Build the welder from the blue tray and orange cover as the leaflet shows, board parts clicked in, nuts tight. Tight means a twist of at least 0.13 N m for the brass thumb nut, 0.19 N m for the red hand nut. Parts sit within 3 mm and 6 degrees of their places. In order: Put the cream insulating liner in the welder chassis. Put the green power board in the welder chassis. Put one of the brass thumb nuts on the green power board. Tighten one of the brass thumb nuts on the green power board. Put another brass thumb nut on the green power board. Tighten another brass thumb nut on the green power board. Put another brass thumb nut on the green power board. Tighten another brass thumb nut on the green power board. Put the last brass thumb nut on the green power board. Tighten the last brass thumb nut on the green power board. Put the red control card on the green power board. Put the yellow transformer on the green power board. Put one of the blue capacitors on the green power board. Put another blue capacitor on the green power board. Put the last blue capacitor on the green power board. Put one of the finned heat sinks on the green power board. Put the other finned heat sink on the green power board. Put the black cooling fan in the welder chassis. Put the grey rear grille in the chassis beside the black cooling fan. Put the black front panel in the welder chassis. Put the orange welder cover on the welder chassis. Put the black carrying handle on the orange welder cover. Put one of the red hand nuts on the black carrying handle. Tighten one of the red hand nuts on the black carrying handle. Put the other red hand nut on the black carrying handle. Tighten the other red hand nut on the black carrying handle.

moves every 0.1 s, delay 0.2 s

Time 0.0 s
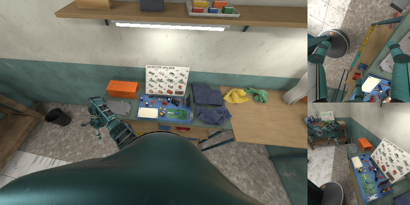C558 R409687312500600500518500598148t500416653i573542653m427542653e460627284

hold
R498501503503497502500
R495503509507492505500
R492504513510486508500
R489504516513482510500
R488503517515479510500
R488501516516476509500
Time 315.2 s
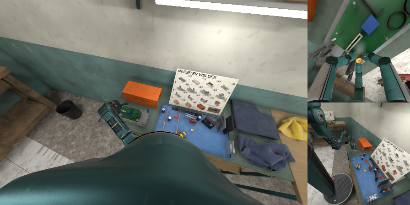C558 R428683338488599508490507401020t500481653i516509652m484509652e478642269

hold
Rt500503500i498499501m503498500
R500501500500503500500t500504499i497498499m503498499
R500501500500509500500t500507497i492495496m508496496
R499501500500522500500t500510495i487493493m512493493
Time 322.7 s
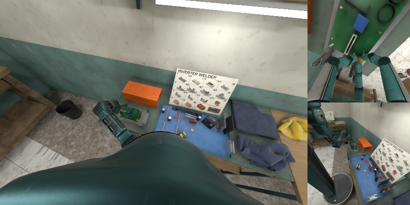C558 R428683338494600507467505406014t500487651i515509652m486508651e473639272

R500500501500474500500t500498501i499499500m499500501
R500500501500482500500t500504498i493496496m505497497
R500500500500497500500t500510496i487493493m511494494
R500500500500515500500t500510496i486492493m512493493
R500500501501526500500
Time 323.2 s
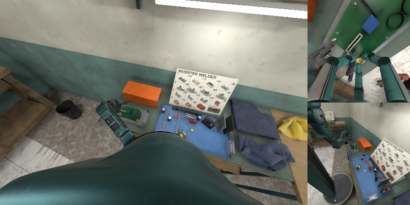C558 R427683338492600505490504401015t500486651i515509652m486508652e475641271

R499499501501518500500t500503499i491495496m508495496
R499499501500503500500t500497501i497498499m502499500
R499500501500485500500t500493502i501501500m497501501
R500500501500475501500t500498501i498499499m500500501
R501500501500482501500t500504499i492496497m505497498
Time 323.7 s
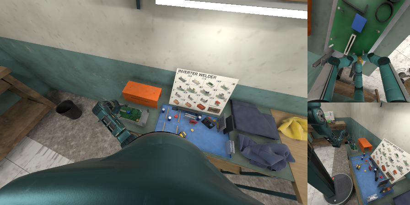C558 R428683338494600507470505405015t500487651i515509652m486508652e472639273

R500500501500497500500t500510496i487492493m511494494
R500500501500515500500t500510496i486492493m513493493
R500500500500526500500t500505497i490494495m509495495
R499500500500518500500t500501500i497498499m503499499
R499500501500503500500t500498500i501500500m499501500
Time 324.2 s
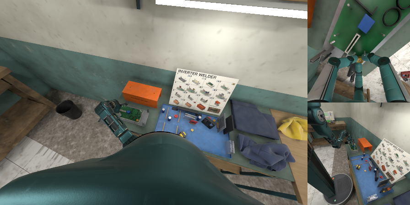C558 R428683338493600507475505403013t500489651i515508652m487508652e474640272

R500500501500485500500t500497500i501501500m498501500
R500500501500475500500t500496502i498499500m500500501
R500500501500483500500t500498501i498499499
R500500500500497500500t500503499i493496496m506497497
R500500500500514500500t500509496i488493494m511494494
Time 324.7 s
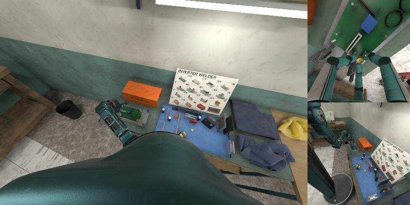C558 R428683338492600506488505401018t500484652i516510653m485509652e475640272

R500500500501526500500t500496501i501500500m498501500
R500500500501518500500t500493502m497502501
R499500501500503500500t500492502m496502501
R500500501500486500500t500497501
R500500501500475500500t500503500m500500501
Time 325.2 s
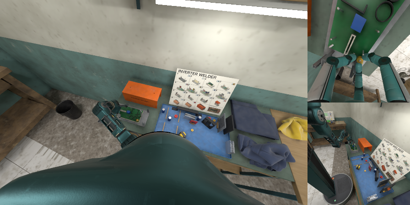C558 R428683338494599508466505406020t500482652i516509652m485509652e473639272

R500500501500482500500t500504498i496498498m504498498
R500500500500497500500t500508497i491495496m510494496
R500500500500514500500t500510495i485492493m514492492
R500500500500525500500
R500499501500518500500t500503499i491495496m509495496
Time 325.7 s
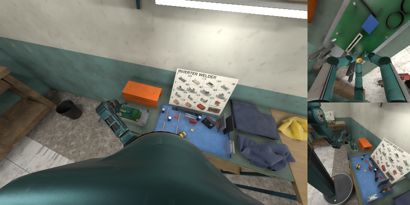C558 R428683338492600506485505401015t500486651i515509652m486508652e475641271

R500499501500503500500t500497501i497498499m502499499
R500499501500486500500t500493503i501501501m497502501
R500500501500475500500t500497502i499499500m501500500
R500500501500482501500t500503499i493496496m506496497
R500500500500497501500t500510496i487493493m512493494
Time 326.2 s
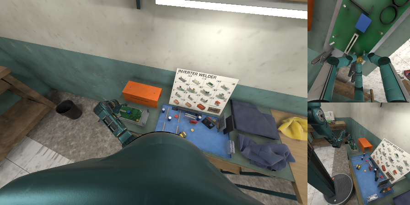C558 R428683338493600507475505403016t500485651i516509652m486508652e474640272

R500500501500515500500t500510495i486492492m513492493
R500500501500526500500
R500500500501518500500t500502498i490494495m509495495
R500500500500503500500t500496501i497498499m502499499
R500500501500486500500t500493503i501501501m497502501
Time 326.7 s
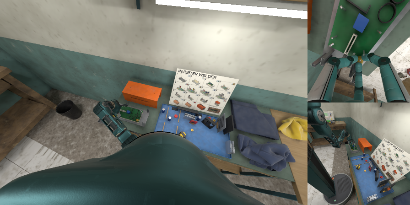C558 R428683338493599507467505406012t500489650i515509652m487507651e473639272

R500500502500475500500t500497502i499499500m501500500
R500500501500482500500t500502500i493496497m506497498
R500500500500497500500t500508496i488493493m511493494
R500500500500515500500t500510495i486492492m513492493
R500500501500526500500t500507497
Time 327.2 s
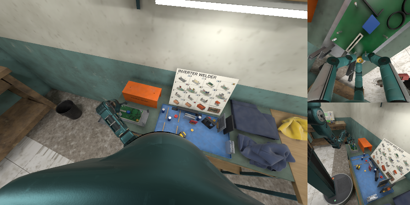C558 R427683338492600506490505401017t500484652i516509653m486508652e475641271

R500500501500518500500t500502499i490494495m509495495
R500500500500503500500t500496502i497498499m502499499
R500500501500486500500t500493503i501501501m497502501
R500500501500475500500t500493502
R500500501501481500500i501501500m497502501
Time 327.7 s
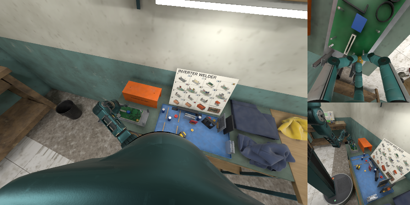C558 R428683338493600507470505405014t500487651i515509652m486508652e473639273

hold
hold
R500500501500500500500
Rt500502500i498499500m503498500
Rt500502499i496498498m504498498
R501500500500502500500t500506498i492495496m508495496
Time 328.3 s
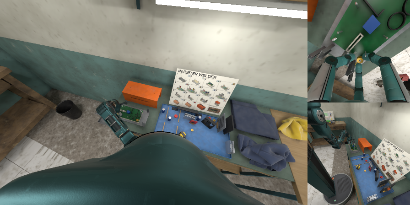C558 R428683338492599506491505401022t500481652i517510653m483510653e476641271

R500500500500515500500t500509496i487493493m512493493
R500500500500525500500t500509496i487492493m512493493
R500499500500518500500t500503499i491495496m509495496
R500499501500503500500t500497501i498499499m502499499
R500499501500486500500t500494502i502501501m498501501
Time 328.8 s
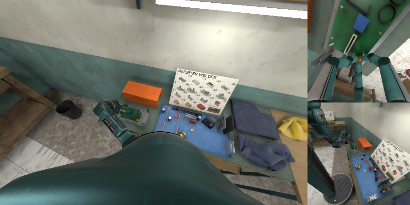C558 R428683338493599508469505405013t500488650i514508651m486508651e474640272

R500499501500475500500t500497502i499500500m501500500
R500500501500482500500t500503499i493496497m506496497
R500501500500497500500t500509497i488493494m512493494
R500500500500515500500t500509496i486492493m513492493
R500500500500526500500
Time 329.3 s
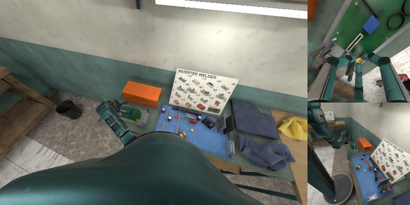C558 R428683338492600506491505400015t500486651i515509652m486508652e476641271

R500500500500518500500t500503498i491495495m509495495
R500500501500503500500t500497501i497498499m502499499
R500500501500486500500t500494502i502501501m497502501
R500500501500475500500t500497502i499499500m501500500
R501501501500482500500t500503499i493496496m506496497
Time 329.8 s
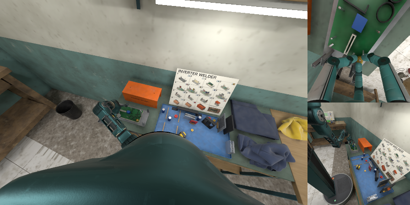C558 R428683338493600507471505404015t500486651i515509652m486508652e473639272

R501501500500497500500t500509496i487493493m512493494
R500500500500515500500t500510496i486492493m514492493
R500500501500526500500m513493493
R500500501500518500500t500503498i491495495m509495495
R500500500500503500500t500497501i497498499m502499499
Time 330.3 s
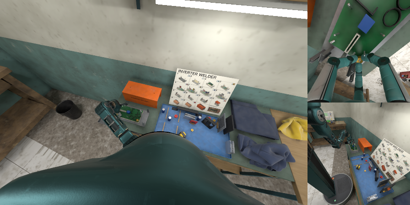C558 R428683338492600506482505402013t500488650i514508652m486508652e475640272

R500500500500485500500t500493502i502501501m498501501
R500500501500475500500t500498501i499499500m501500500
R501501501500483500500t500504499i493496497m506496497
R501501500500497500500t500510496i487493493m512493494
R500500500500514500500t500510495i486492492m514492492
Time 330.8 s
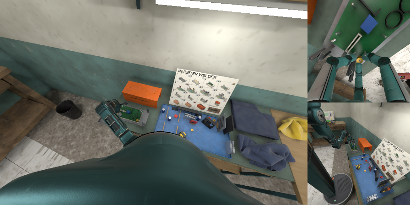C558 R428683338492600505490505401017t500484652i516509653m485509652e475640271

R500500501500526500500t500505497i490495495m510494495
R500500501501518500500t500501500i497498499m503498499
R500500500501503500500t500498501i501500500m499501500
R500500500500486500500t500497501i501501500m498501500
R500500501500475500500t500501500i499499500m501499500
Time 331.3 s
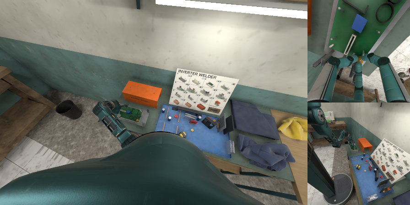C558 R428683338493599508467505406014t500488651i515508652m486508652e473639272

R500500501500482500500t500501500
R500500500500497500500
R500501500500515500500
R500501500500526500500t500498500i500500499m499500499
R500500500500518500500t500497500
